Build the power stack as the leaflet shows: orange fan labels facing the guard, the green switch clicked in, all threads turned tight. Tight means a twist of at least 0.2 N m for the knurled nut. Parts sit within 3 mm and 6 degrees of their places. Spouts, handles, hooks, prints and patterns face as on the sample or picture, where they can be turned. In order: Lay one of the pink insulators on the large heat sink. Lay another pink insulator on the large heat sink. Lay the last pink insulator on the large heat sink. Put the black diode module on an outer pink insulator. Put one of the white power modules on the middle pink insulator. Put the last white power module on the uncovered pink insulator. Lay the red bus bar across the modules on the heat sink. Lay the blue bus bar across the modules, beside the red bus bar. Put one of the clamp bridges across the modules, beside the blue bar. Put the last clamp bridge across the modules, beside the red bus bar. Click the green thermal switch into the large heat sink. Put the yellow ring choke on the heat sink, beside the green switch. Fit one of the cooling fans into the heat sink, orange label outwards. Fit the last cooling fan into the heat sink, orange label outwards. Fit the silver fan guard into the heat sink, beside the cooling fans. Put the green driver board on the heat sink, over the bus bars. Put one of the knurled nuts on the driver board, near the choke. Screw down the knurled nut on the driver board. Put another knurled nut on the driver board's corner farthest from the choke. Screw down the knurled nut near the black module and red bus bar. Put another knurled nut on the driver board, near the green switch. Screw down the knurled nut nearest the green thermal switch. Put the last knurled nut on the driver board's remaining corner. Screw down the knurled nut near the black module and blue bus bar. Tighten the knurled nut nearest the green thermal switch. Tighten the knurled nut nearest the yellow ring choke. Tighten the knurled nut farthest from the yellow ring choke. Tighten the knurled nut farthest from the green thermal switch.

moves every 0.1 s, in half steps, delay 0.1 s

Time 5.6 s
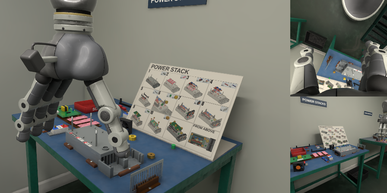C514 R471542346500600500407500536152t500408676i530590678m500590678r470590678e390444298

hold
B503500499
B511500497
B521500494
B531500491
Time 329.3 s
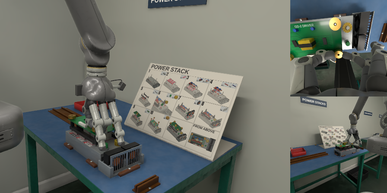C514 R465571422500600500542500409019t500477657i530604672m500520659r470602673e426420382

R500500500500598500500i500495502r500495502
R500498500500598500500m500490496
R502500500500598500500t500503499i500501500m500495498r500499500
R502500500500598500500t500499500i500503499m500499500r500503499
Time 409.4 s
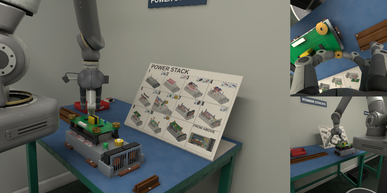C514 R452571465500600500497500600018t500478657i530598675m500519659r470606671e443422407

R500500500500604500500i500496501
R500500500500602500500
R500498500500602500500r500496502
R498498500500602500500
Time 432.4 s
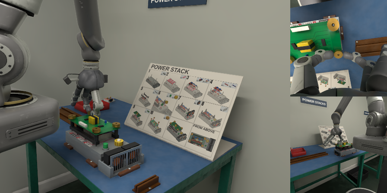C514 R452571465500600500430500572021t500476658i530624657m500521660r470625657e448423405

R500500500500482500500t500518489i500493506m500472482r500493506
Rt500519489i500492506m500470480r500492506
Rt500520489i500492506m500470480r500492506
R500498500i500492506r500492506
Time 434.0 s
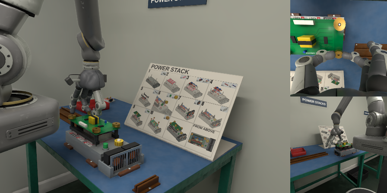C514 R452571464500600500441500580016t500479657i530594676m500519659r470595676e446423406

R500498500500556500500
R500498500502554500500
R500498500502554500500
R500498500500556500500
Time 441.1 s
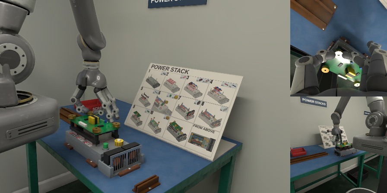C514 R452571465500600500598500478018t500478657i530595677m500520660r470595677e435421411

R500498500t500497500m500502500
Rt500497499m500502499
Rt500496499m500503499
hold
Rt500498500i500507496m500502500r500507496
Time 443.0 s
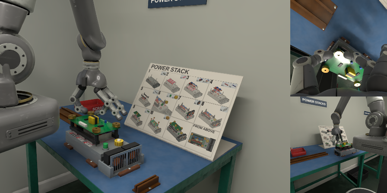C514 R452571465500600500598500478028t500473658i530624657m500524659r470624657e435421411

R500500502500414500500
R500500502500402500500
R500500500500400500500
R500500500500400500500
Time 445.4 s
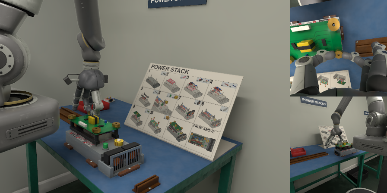C514 R452572464500600500454500589016t500479657i530602673m500519659r470602673e445423406

R500498502500556500500
R500498502500556500500r500496501
R500498502500556500500
R500498502500558500500
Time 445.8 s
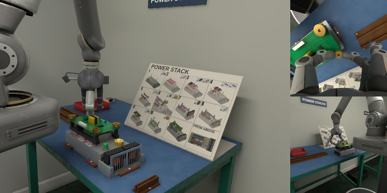C514 R452572464500600500495500600016t500479657i530598676m500519659r470595676e442422408

R500498502500558500500
R500498502500558500500
R500498502500556498500
R500498502500556498500
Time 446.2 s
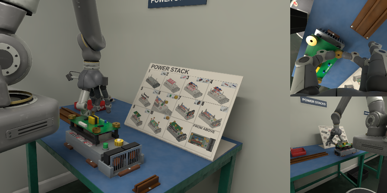C514 R452572464500600500539501592016t500479657i530598676m500519659r470594676e440422409

R500498502502556500500e496500500
R500498502502552500500
R500498502500532500500
R500498502500512500500
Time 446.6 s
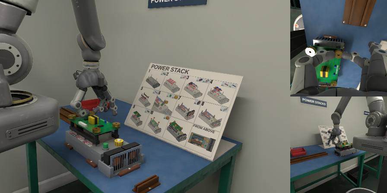C514 R452572465500600500571500571016t500479657i530598676m500519659r470594676e439422409

hold
hold
Rt500510495m500483491
Rt500499500m500499500
Rt500498500m500501500
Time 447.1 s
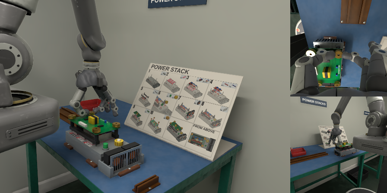C514 R452571465500600500573500569018t500478657i530598676m500519659r470594676e439422409

Rt500498500m500502500
Rt500497500m500503500
Ri500502499m500503500r500502499
Rt500497500i500503498r500504498
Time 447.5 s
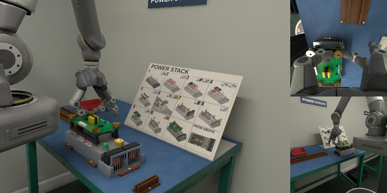C514 R452571465500600500573500569024t500475657i530598675m500522660r470594676e439422409

Rt500498500
Ri500513492m500501500r500513493
Rt500500501i500516490m500501500r500521488
Rt500500501i500516489r500520488
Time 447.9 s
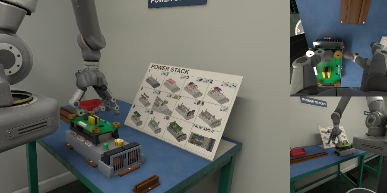C514 R452571465500600500573500569027t500473657i530609669m500524660r470607669e439422409

Rt500500501i500514490
Ri500510492r500509493
hold
Rr500505496
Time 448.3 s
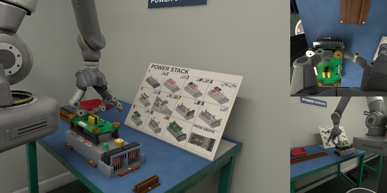C514 R452571465500600500573500569028t500473658i530623658m500524660r470622659e439422409

Rt500505500i500502498m500492500
R500500498i500501499m500490500
Rt500505500m500495500
Rt500499500m500500499
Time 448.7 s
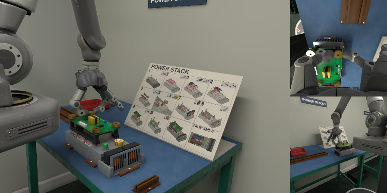C514 R452571465500600500573500569020t500476658i530624657m500520661r470625657e439421409

Rt500507496i500497503m500487493r500498502
Rt500514491i500493506m500475484r500494505
Rt500520488m500467478r500491508
R498500498500514500500i500492506m500469479r500492507
R498498498500538500500t500520489i500492506m500468479r500492506
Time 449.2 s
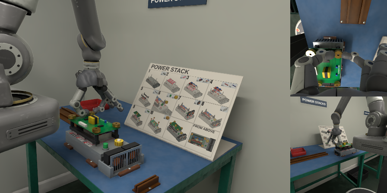C514 R452572465500600500574500568016t500478657i530618662m500518659r470618663e439422409

R498498500500554500500i500492506r500492506
R498498500500560500500i500492505r500494504
R498498500500562500500i500492505
R498498500500562500500i500492505
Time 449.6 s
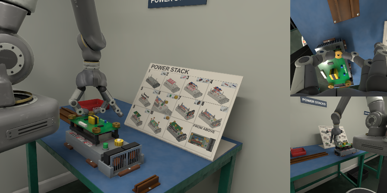C514 R452572465500600500594500533016t500479657i530608669m500518659r470607671e437421410

R498498500500546498500t500519489i500492505m500468479r500502499
R498500500500522498500
Rt500518490i500497501m500469480
hold
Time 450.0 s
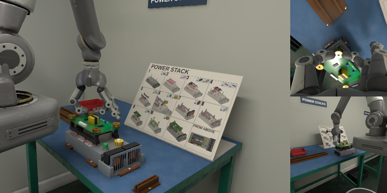C514 R452572465500600500600500506016t500479657i530600674m500518659r470606672e436421410

Ri500499500
Rt500509496m500483492r500501500
Rt500500499i500500501m500499500r500499500
Rt500498500m500501500
R500500500t500497500m500501500r500500501
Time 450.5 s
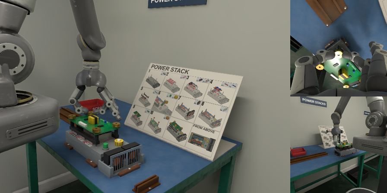C514 R452571465500600500600500506019t500478657i530600675m500520660r470605672e436421410

Rt500496500m500502499r500498502
Rt500496500i500507496m500504499r500505497
Rt500496501i500511493m500504500r500508494
Rt500498501i500519487r500515488
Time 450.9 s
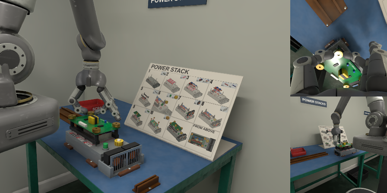C514 R452571465500600500600500506026t500474657i530603673m500523659r470607671e436421410

Ri500515489r500511491
Ri500513490
Ri500505495r500506495
Ri500505496
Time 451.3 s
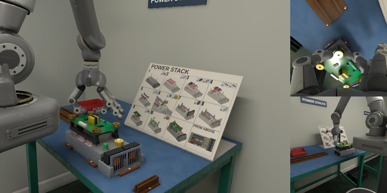C514 R452571465500600500600500506029t500472658i530620661m500525660r470614666e436421410

Ri500505496
Ri500505496
Ri500504496r500506495
R500500500500478500500
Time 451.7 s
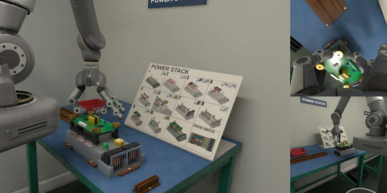C514 R452571465500600500600500506029t500472658i530623658m500525660r470615665e436421410

R500500500500438500500i500502498
R500500500500410500500i500504496r500505496
R500500500500404500500r500505496
R500500500500404500500t500509500i500503497m500492500r500508493
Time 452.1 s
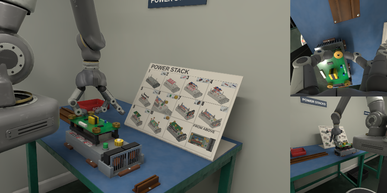C514 R452571465501600500579499562029t500472658i530622659m500525660r470619662e438421409

R500500500500404500500t500502499i500502498m500497499e522504490
R500500498500426500500t500509496i500499500m500486493r500501499
R502500498500466500500t500501499i500503497m500496498r500502498
Rt500509496i500501499m500484493r500499500
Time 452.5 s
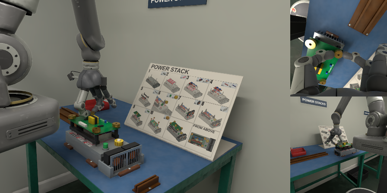C514 R452572465500600500537500593020t500477657i530618662m500521659r470621660e441422408

R500498500t500516492i500499500m500473485r500497502
Rt500520489i500495504m500468479r500494505
R500500500500514500500t500519489i500494504r500495504
R500498500500538500500t500520489i500496503m500468479r500496503
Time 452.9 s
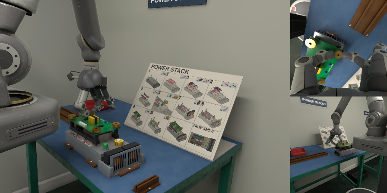C514 R452572465500600500541500591017t500478656i530612668m500519659r470613667e441422408

R500498500500554500500i500498502r500496503
R500498500500558500500
R500498500500560500500
R500498500500560500500i500498501r500498501
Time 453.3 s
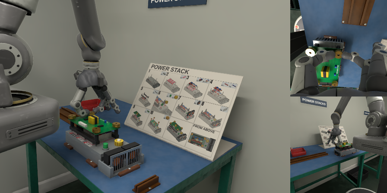C514 R452572465500600499576500565016t500479657i530609670m500518659r470610669e439422409

R500498500500546500500i500496502
R500498500502522500500
Ri500495503r500497502
Ri500495503r500496503
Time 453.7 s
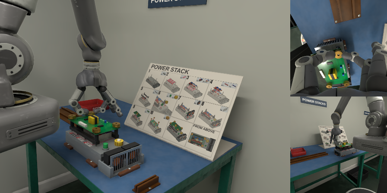C514 R452572465500600500588500548016t500479657i530604672m500518659r470607670e438421409

hold
Rt500510495i500499500m500482491r500499500
Rt500500501i500503498m500499500r500502498
Rt500498500m500501500
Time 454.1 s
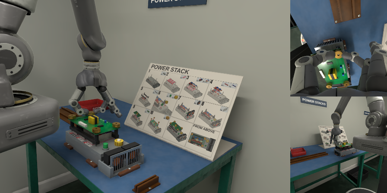C514 R452571465500600500588500548017t500478657i530601674m500519660r470602674e438421409

Rt500497500m500502500r500502499
Rt500497499m500502499r500502499
Rt500497499m500503499r500503498
Rr500505497
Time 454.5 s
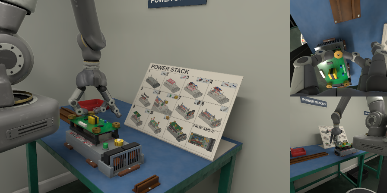C514 R452571465500600500588500548024t500475657i530604672m500522659r470602674e438421409

Rt500499500i500505497m500502500r500505496
Rt500499501i500513492m500502501r500514490
Ri500515489r500511492
Ri500512491r500519486
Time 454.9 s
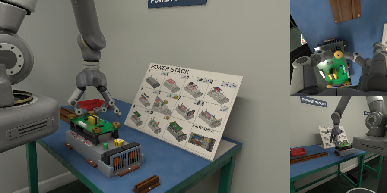C514 R452571465500600500588500548028t500473657i530616665m500524660r470608670e438421409

Ri500505496
Ri500505496
Ri500505496r500508493
Ri500505495
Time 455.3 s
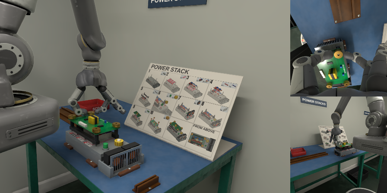C514 R452571465500600500588500548028t500473658i530620661m500525660r470622660e438421409

Rt500509500m500492500r500503497
Rt500503499i500503497m500496498r500501499
Rt500509496i500501499m500486493r500497502
Rt500502498i500504496m500494497r500501499
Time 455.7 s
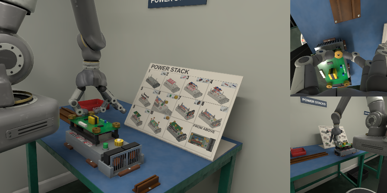C514 R452571465500600500588500548020t500477657i530620661m500520659r470622660e438421409

Rt500510495i500501499m500482491r500499501
Rt500517490i500498501m500472483r500498502
Rt500519489i500495504m500470480r500494505
Rt500520489i500494504m500469480r500492506
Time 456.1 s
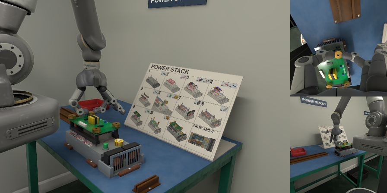C514 R452571465500600500588500548017t500478656i530614666m500518658r470618663e438421409

Ri500496503r500492506
Rr500494504
Ri500500499m500468479r500495503
R500500500498512500500
